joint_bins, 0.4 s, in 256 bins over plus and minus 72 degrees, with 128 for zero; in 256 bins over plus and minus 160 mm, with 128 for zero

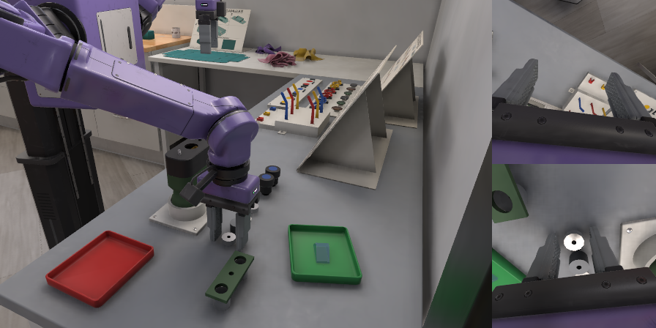R joints 125 68 32 101 -61 -75 -26, 472 -412 865, 0 0 -100, -95 32 0, 42. L joints 142 40 68 124 100 99 -137, 345 98 1114, 0 0 -100, 0 100 0, 94. Torso joints 752. Base. Camera 546 -909 1269, -8 89 -46, 99 10 2

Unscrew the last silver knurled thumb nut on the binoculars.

134 130 128 130 131 122 130 115 128 128 128 128 128 128 128 255 128 128 128 128
